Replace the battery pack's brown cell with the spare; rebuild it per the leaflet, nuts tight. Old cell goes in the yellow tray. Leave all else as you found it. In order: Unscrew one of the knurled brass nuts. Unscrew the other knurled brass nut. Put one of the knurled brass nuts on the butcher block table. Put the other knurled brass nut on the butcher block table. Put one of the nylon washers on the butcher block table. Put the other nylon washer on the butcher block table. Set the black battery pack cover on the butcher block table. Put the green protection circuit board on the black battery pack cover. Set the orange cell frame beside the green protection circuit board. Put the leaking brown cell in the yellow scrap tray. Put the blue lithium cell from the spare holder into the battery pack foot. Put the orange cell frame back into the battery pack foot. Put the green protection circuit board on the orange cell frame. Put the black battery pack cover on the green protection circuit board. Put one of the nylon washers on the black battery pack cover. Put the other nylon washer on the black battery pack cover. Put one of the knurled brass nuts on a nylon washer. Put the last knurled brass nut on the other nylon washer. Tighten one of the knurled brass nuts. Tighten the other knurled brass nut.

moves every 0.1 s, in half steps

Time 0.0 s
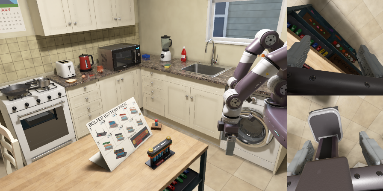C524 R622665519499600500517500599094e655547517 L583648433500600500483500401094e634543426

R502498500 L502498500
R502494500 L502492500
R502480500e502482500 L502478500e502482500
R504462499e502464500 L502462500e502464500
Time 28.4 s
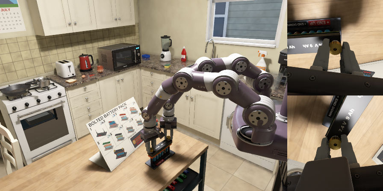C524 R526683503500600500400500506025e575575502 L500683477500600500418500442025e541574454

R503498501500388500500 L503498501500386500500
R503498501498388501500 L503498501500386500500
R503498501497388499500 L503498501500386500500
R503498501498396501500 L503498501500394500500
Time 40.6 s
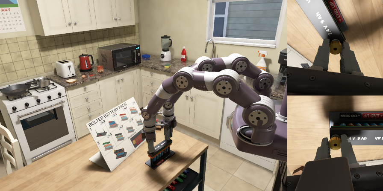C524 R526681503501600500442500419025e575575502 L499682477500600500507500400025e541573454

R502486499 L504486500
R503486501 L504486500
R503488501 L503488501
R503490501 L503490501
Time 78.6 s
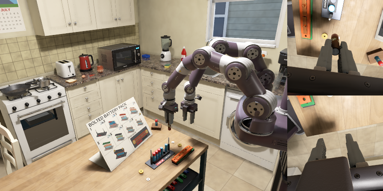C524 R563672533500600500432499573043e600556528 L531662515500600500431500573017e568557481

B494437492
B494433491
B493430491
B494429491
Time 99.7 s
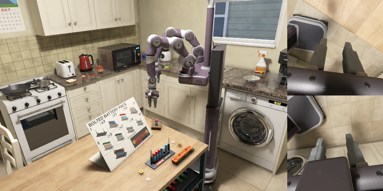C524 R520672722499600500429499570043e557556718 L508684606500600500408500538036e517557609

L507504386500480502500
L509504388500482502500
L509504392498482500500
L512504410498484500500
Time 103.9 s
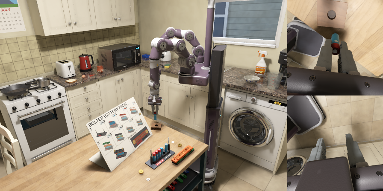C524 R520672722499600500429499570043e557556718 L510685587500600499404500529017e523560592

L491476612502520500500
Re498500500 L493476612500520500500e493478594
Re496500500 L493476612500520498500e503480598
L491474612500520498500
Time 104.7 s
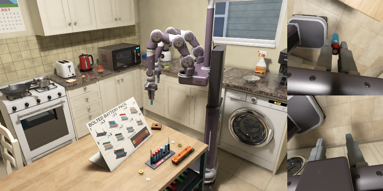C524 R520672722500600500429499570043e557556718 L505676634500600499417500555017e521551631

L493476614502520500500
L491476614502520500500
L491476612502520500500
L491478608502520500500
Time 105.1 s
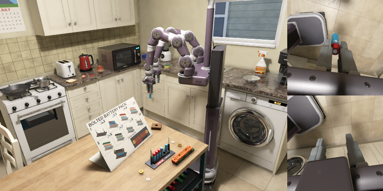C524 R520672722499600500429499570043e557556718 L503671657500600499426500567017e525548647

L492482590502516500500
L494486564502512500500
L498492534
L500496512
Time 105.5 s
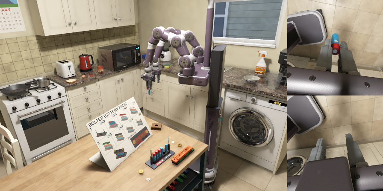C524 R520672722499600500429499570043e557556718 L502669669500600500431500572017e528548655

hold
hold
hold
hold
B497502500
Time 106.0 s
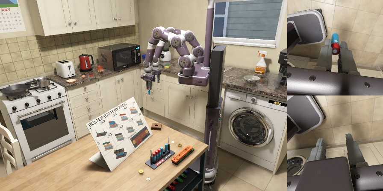C524 R520672722499600500429499570043e557556718 L502669669500600500431500572017e528548655

B490505500
B483508500
B476511501
B469514501
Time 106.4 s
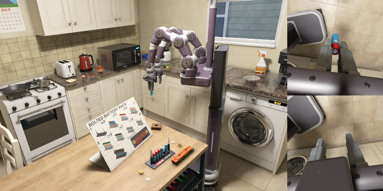C524 R526672715499600500428500570043e562555713 L508669662500600500431500572017e532548649

B463518501
B457521500
B452523500
B447525501
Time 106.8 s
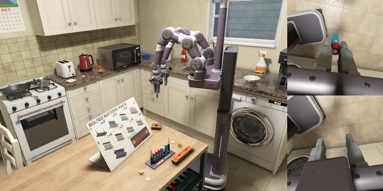C524 R539672699500600500428500570043e574555697 L520669646500600500430500572017e545548634

B443527501
B440529501
B437530501
B435531502
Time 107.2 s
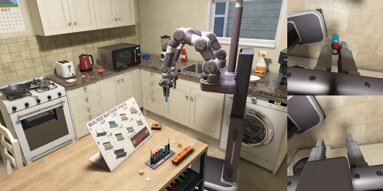C524 R556672676499600500428499570043e591555675 L538669623500600500430500572017e562548612

B434531501
B433532501
B433532501
B434531501
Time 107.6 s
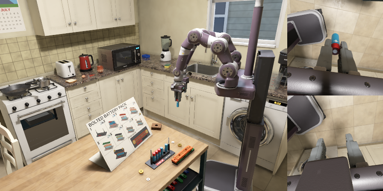C524 R576672651499600500428499569043e610556651 L558669598500600500430500571017e581548587

B436530501
B440529501
B443527501
B447525501
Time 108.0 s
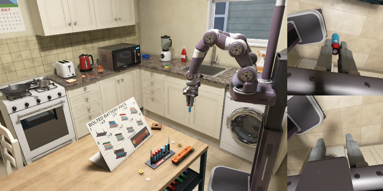C524 R593672629499600500428499569043e628556629 L576669576500600500430500571017e599548565

B451523501
B456521501
B462518501
B468515501
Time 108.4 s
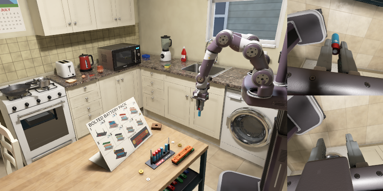C524 R606672613499600501428499569043e641556612 L588669560499600500430499571017e613548548

B475512500
B482509500
B489505500
B496503500
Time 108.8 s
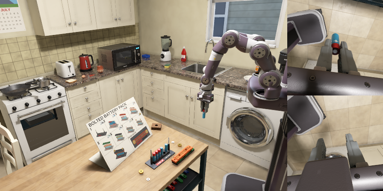C524 R610672607499600501427499569043e647556605 L593669554500600500430500571017e618548541

B500505500
B502513499
B502522499
B503531498
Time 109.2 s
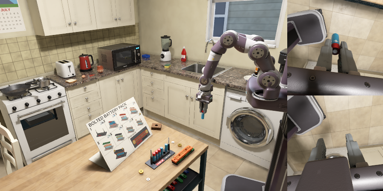C524 R607672604499600500428500569043e644556601 L590669550500600499430500571017e616548537

B504539498
B504547498
B505553497
B506559497
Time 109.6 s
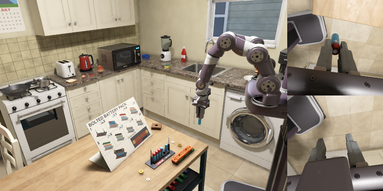C524 R597672586499600500428499570043e635556585 L579669533500600500430500572017e606548521

B506563497
B506567497
B507569496
L502498498 B507571496
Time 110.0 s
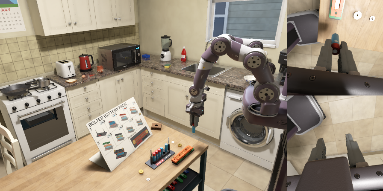C524 R583672562499600500429499570043e621556562 L564669509500600500431500572017e592548498

B507570496
B507569497
B507567497
B506564497
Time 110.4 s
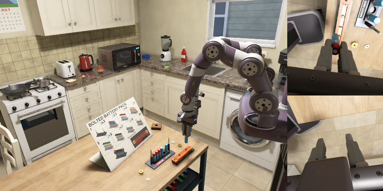C524 R567672538500600500430499571043e606556537 L548669486500600500432500573017e576548474

B505559497
B505553497
B505547497
B504540498
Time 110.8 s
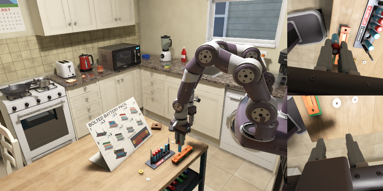C524 R556672520500600501430499572043e594556518 L537669468500600500432500574017e563548455

B503531498
B502523499
B501514499
hold
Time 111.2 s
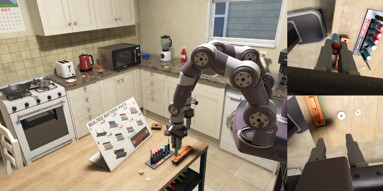C524 R552672513500600501430499572043e589556510 L532669461500600500433500574017e558548447

hold
hold
hold
hold
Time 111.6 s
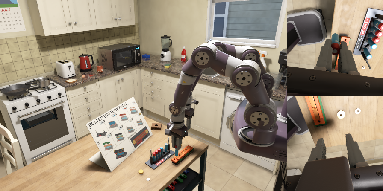C524 R552672514499600500430499572043e589556510 L533669462500600500433500574017e558548447

hold
hold
hold
hold
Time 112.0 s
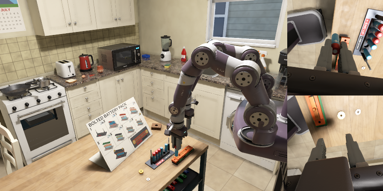C524 R552672514499600500430499572043e589556509 L532669461500600500433500574017e558548447

R499480516502496512500 L490482512508494512500
R491462530505490526500 L475462525517488525500
R486442548509484542500 L461446537525482537500
R480430561516480552500 L455438545533478543500
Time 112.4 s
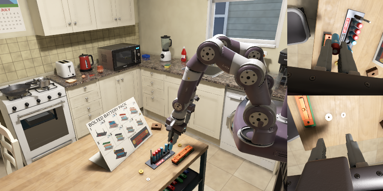C524 R549663522477597504427480565043e595549512 L526661467480597513428476565017e563543445

R478426573526480555500 L452436550539478545500
R478432575532482555500 L448440552543478545500
R478442573536484551500 L448450552545480543500
R480452567536486547500 L453458546545484539500
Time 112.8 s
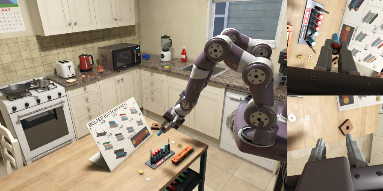C524 R545650536442579519435440547043e607542516 L515649478448578535433438540017e568541442

R487466544525484539500 L473468539543498525500
R495476516509480532500 L499478534540512509500
R499484482487468526500 L525484529538530493500
R503486456471456525500 L543486527539544483500
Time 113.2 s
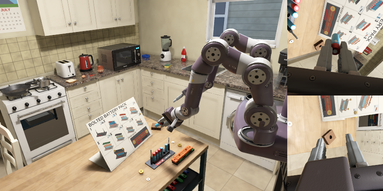C524 R543645538423563507443426535043e610544522 L516645485452562561440425528017e565543440

R508486444461450523500 L551488522539550479500
R510486442459448521500 L553488520539552479500
R512486444459448519500 L553486520541552479500
R514484444459448521500 L555486518541552479500
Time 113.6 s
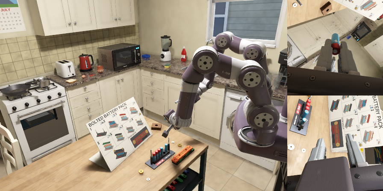C524 R545642526420546462441427534043e609549534 L526642490488545588439426529017e554549433

R518484445459448521500 L554484514539552479500
R520482447461448521500 L554482512539552479500
R520482447459448521500 L554482510539550479500
R520482449459450521500 L552484508539548479500
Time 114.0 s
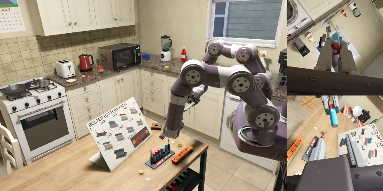C524 R549638515436518425440428533043e603561544 L537638493526518595438428531017e543560432

R521484457465456519500 L544486505533544483500
R517486467472464515500 L536488503528536487500
R511492482484478509500 L522494499516520493500
R506498492 L510498498
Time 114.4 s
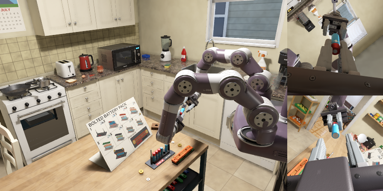C524 R551636510453500412439428532043e597572547 L543636494547500589439428532017e538571436

L504498498502500500500
hold
L502500500500500500500
hold
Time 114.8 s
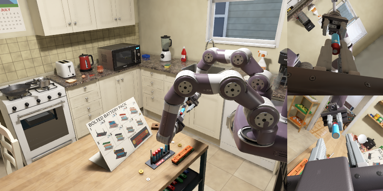C524 R552636510453500412439428532043e597572547 L543636494546500589439428532017e538572436

hold
hold
R500498498
hold
hold
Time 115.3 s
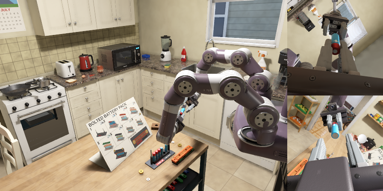C524 R551636510453500412439428532043e597572547 L543636494546500589439428532017e538572436

hold
R498498488500500500495
R495496476
R489496468
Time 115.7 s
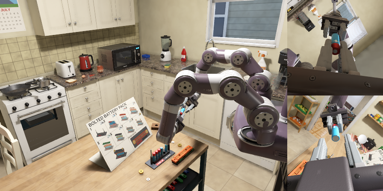C524 R550636507453500412439428532038e596572545 L543636494546500589439428532017e538572436

R485498464
R487500468
R491500476
R496498486
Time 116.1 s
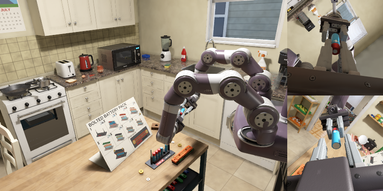C524 R547636501453500412439428532038e593572541 L543636494546500589439428532017e538572436

R500498492
hold
R502498500
R502498500500500500474
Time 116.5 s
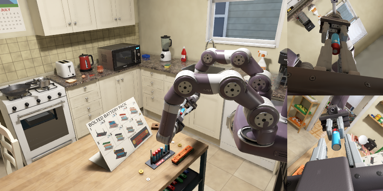C524 R547636500453500412439428532033e593572540 L543636494546500589439428532017e538572436

hold
hold
hold
R502498500500500500494
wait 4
R504498498
hold
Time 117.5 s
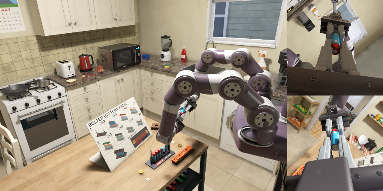C524 R547636500453500412439428532017e593571540 L543636494547500588439428532017e538572436

hold
hold
R504500500 L502498500500500500519
hold
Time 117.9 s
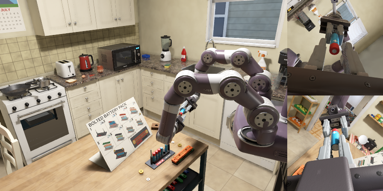C524 R547636500453500412439428532017e593571540 L543636494547500588439428533036e538572436

hold
L502498498
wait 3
R513498520 L491500482500498500500
R519498539502502500500 L477502469496494502500
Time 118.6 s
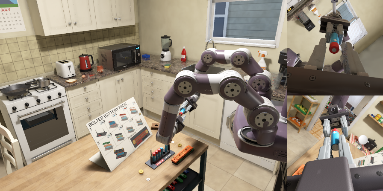C524 R548636502453500412439428532017e593572541 L542636492546500589439428532036e537572435

R512504550514518494500 L465506473482476511500
R500512552528534485500 L460512487467458519500
R492516552537546481500 L458516493459448521500
R488516554541550479500 L456518493457446521500
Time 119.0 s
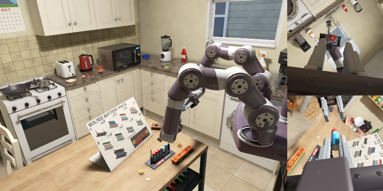C524 R548639513436518425440428534017e601563543 L533639489521522595438427530036e542561429

R488516554541550479500 L452518492457446523500
R486518556541552479500 L448518488455446523500
R488518558539552477500 L448518486455446523500e559444528
R490516560539552477500 L451516484455446523500e561456538
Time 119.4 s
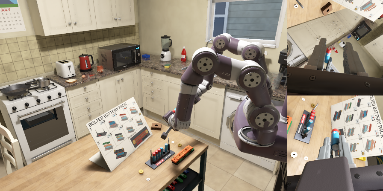C524 R545642525420546462441427535017e608550535 L522643487479550584439426529036e554548432

R492514560541552477500 L453514481455446523500e560466546
R494512558541552479500 L453512477455446523500
R496508552541550479500 L453512469453456518500
R495508540535546477500 L453518459450468506500
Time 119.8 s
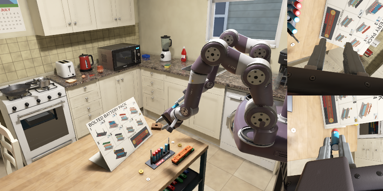C524 R543645538423563508443426535017e610545522 L512646482445567550439427531036e565543441

R488510510515532477500 L448530444448488488500
R479512479495518478500 L444542428445504470500
R468516447477508475500 L441554420447514458500
R462518427469506471500 L445558422454518453500
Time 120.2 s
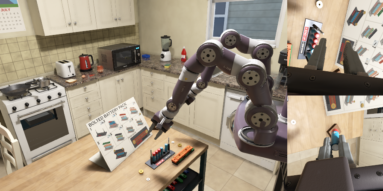C524 R539648535437576519437436545017e607544515 L501655468459589520429455554036e559545441

R468516437475506475500 L460544437471514465500
R481510457485504482500 L475526461483508481500
R491506470492502488500 L487516478492506488500
R493504474492502490500 L493514482494506488500
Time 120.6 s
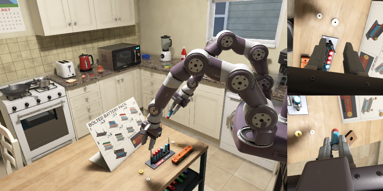C524 R534651525450586511431453554017e601545511 L495663459479597508427479565036e549552439

R489506474492502490500 L491516484494506488500
R485506472492504490500 L487518482492504488500
R485508468492504488500 L485516482492504488500
R485510464492504486500 L489516480494506488500
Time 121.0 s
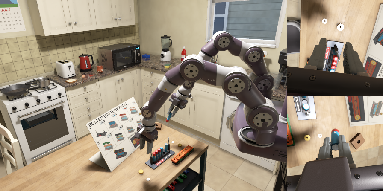C524 R531653520457590506428462559017e596545510 L492666455488599503428489568036e544558439

R476522443489508474500 L487520476495508484500
R463534419487514460500 L487524474495506480500
R457540411489516454500 L489518482496504486500
R459540415491514458500
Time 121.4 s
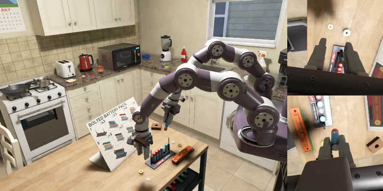C524 R523660505482598501427486567017e584556503 L489671451500600500430500572036e538565437

R472530435495512468500
R485518456497508478500
R495508480500504490500
R502502494
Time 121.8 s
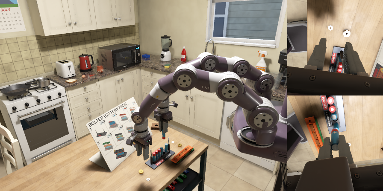C524 R518665495500600500431500572017e576569498 L489671451500600500430500572036e538565437

Re490498502
hold
hold
hold
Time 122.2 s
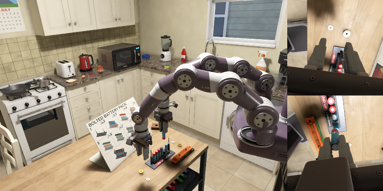C524 R518665494500600500431500572017e576569498 L489671451500600500430500572036e538565437

hold
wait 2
R502518504
R500540504
R502558504
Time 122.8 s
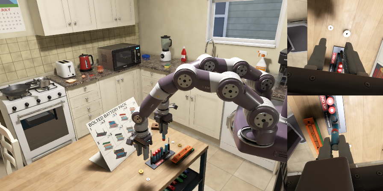C524 R518669495500600500431500572017e575572498 L489671450500600500430500572036e538565437

R504566502
R504570500
R504568500
R504558500
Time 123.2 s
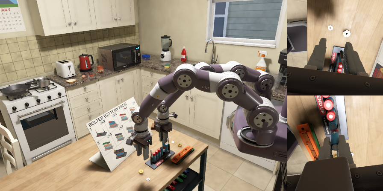C524 R518684495500600500431500572017e572583498 L489671451500600500430500572036e538565437

R502542502
R504522502
hold
hold
